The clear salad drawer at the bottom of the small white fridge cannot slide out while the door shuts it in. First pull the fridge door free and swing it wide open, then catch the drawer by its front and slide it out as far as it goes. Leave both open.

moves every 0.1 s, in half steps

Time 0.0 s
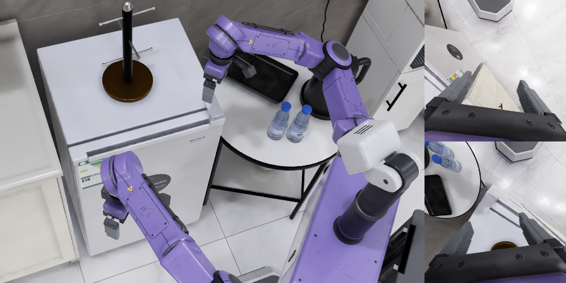C559 R541829484500600500461500408094e618806495 L486818381500600500461500408094e533746313

R500500500500500500494
R488504495500498500500
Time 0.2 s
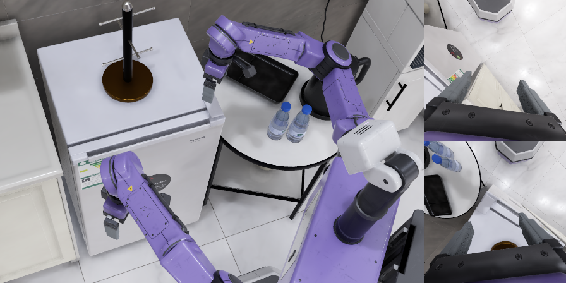C559 R541829484500600500460500408092e618806495 L486818381500600500460500408094e533746313

R472510486500494500484
R446520472500486500500
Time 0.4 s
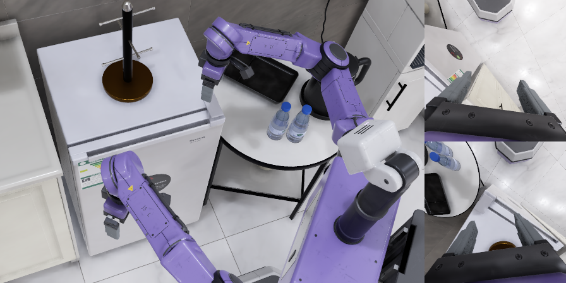C559 R539829483500600500462500408076e616806495 L486818381500600500461500408094e532746313

R423530461500480500487
R406538453500476500500
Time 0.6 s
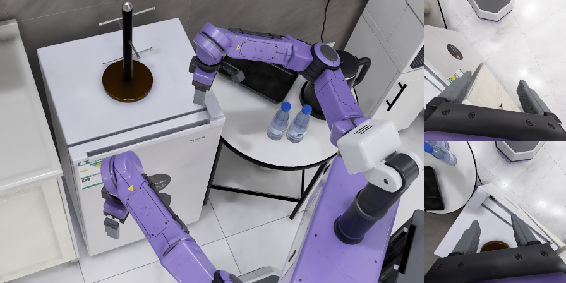C559 R533832480500600500467500406063e610807494 L486818381500600500461500408094e533746313

R400542450500474500485
R400542450500472502500
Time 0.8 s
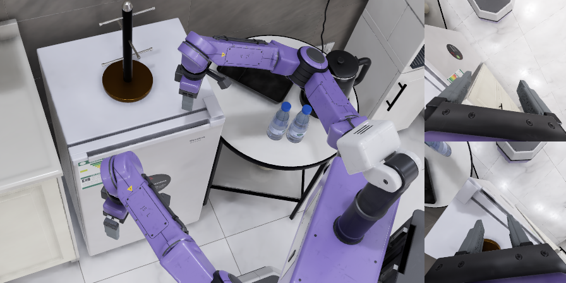C559 R522836475501600500476500403048e602808491 L486818381500600500461500408094e533746313

R400544452500470502484
R400546452500468502500
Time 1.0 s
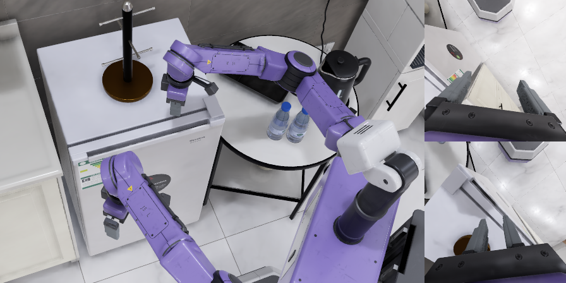C559 R514840470501600500485500401032e594810487 L486818381500600500461500408094e533746313

R402550452500466502482
R402554452500464502500
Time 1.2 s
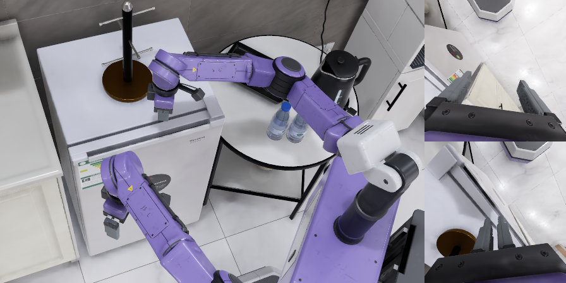C559 R505844466501600500496500400014e586811483 L486818381500600500461500408094e533746313

R404558453500462502500
R409560456500462502500
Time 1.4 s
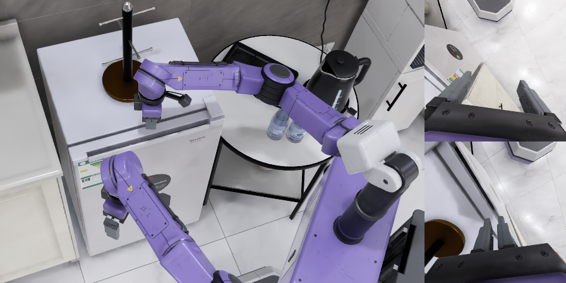C559 R497850462501600500507500400014e579812477 L486818381500600500461500408094e533746313

R416562458500460502500
R428558464500462502500
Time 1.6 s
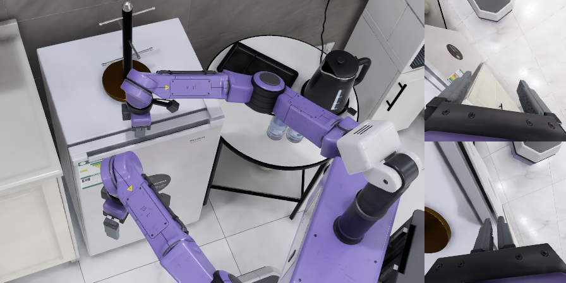C559 R489855458501600500519500402014e573813471 L486818381500600500461500408094e533746313

R442552471500464502500
R458542479500470502500
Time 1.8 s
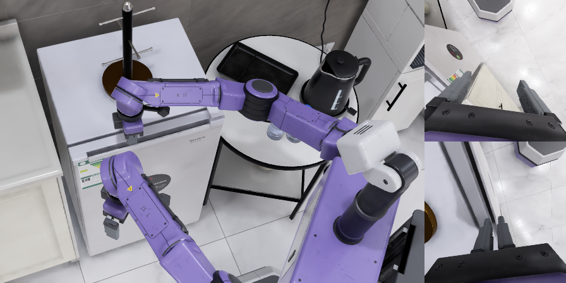C559 R484859455501600500529500404014e568813465 L486819381500600500461500408094e533746313

R472532486500478502500
R484520494500486502500
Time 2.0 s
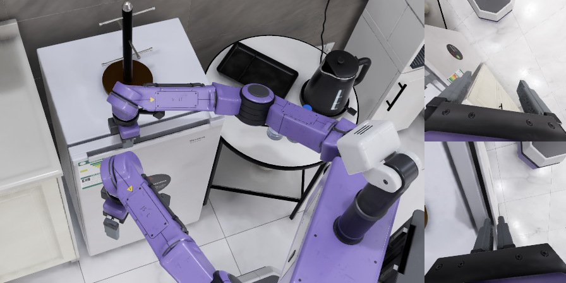C559 R482862454501600500536500407014e566814461 L486818381500600500461500408094e533746313

R491510498
hold
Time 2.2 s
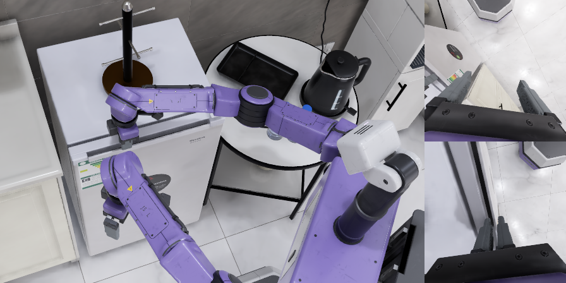C559 R481863454500600500537500407014e565814460 L486818381500600500461500408094e533746313

hold
hold
R500510500
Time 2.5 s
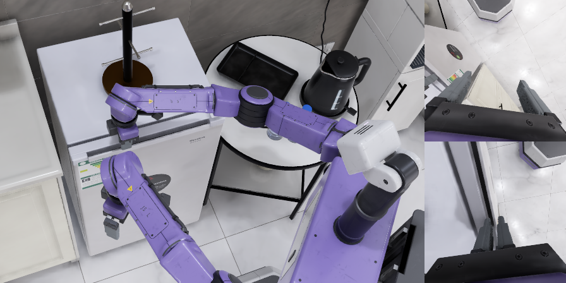C559 R481863454500600500537500407014e565814460 L486818381500600500461500408094e532746313

R500520500
R500530500
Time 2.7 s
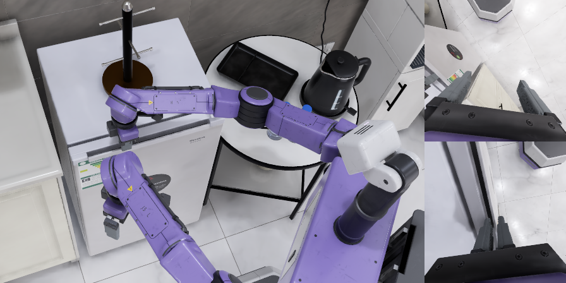C559 R481865454500600500537500407014e565815460 L486818381500600500461500408094e532746313

R498530500
R500530500
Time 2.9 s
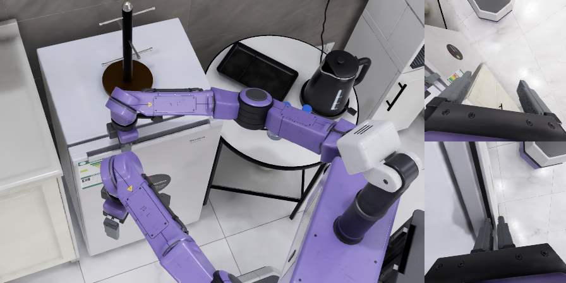C559 R481868454500600500537500407014e565816459 L486818381500600500461500408094e532746313

R500528500
R500524500
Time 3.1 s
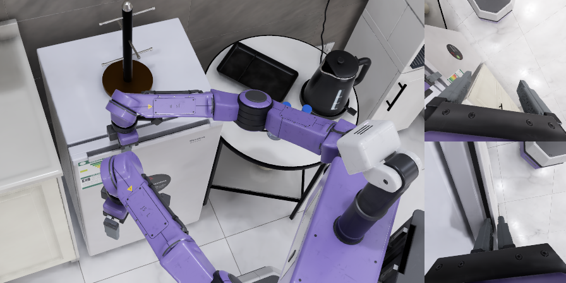C559 R481870454500600500537500407014e565817459 L486818381500600500461500408094e532746313

R500520500
R500514500
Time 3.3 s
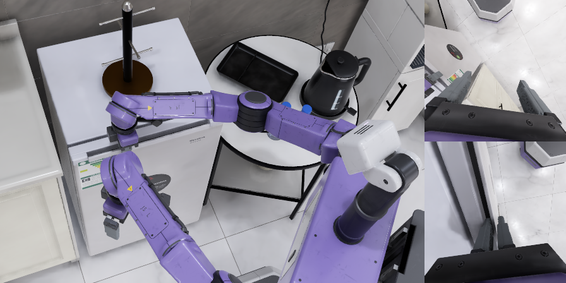C559 R481872454500600500537500407014e565818459 L486818381500600500461500408094e532746313

R499508502500500500486
R499502504
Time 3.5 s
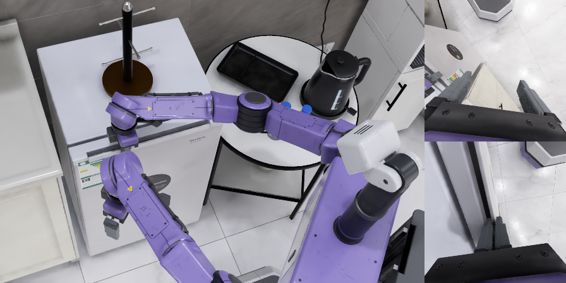C559 R481873455500600500537501407007e565819458 L486818381500600500461500408094e532746313

hold
R500500500
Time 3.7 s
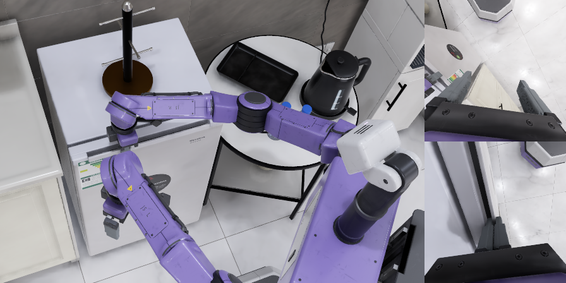C559 R481873455500600500537500407006e565818458 L486819381500600500461500408094e532746313

hold
hold
hold
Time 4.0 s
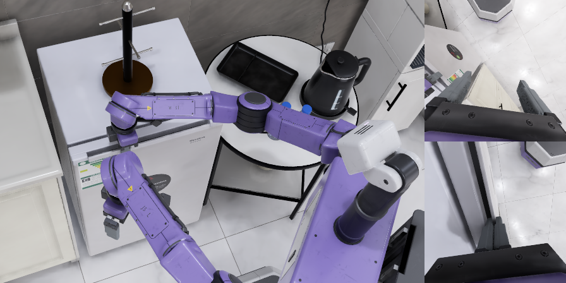C559 R481873455500600500537500407006e565818458 L486818381500600500461500408094e532746313

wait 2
R503500495500498500500
R506500490500496500500
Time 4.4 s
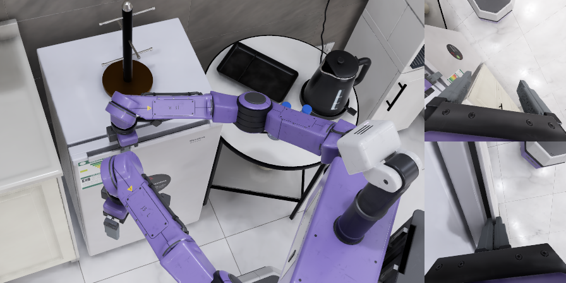C559 R481873455500600500537500407006e565818458 L486818381500600500461500408094e533746313

R510500481500492500500
R515500468500486500500
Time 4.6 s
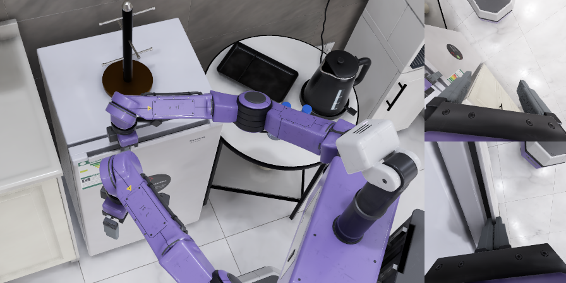C559 R481873455500600500537500407006e565819459 L486819381500600500461500408094e532746313

R525500451500478500500
R537500431498470499500
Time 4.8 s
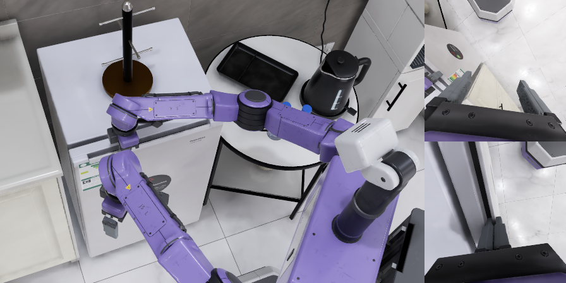C559 R482873453499600501540501408006e566819460 L485819382500600500460500408094e532746313

R552500416498464499500
R558500416500462500500
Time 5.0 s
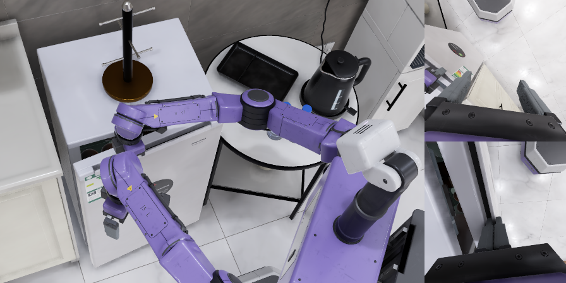C559 R486873445500600500550500414006e568821463 L486818380500600500461500408094e533746313

R563500419500462500500e527522526
R568500422500462498500
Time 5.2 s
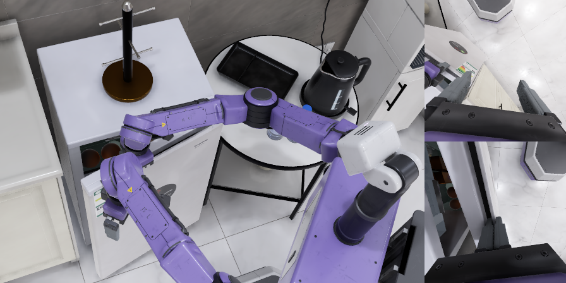C559 R491873438499600500560500420006e571823466 L486819380500600500461500408094e533746312

R573500425500462498500
R577500428500462498500 L502498500
